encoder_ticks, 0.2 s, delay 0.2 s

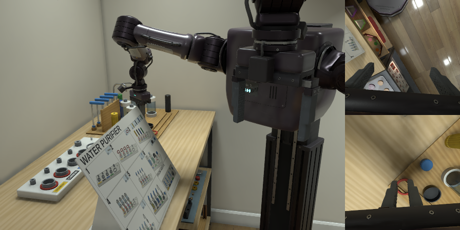R joints 113 44 96 100 65 12 -49, 79 -643 890, 0 1 -100, -12 -99 -1, 19. L joints 157 29 -139 99 -78 53 140, 462 221 1178, 0 0 -100, 0 100 0, 110. Torso joints 711. Base. Camera 917 482 1363, -64 -70 -32, -73 68 -2
3336,2553,3145,3185,2788,2189,1491,19,3839,2379,463,3176,1164,2650,3641,110,711,0,0,2048

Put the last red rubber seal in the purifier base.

3332,2678,3147,3115,2770,2172,1492,19,3837,2377,461,3173,1164,2650,3639,110,711,0,0,2048
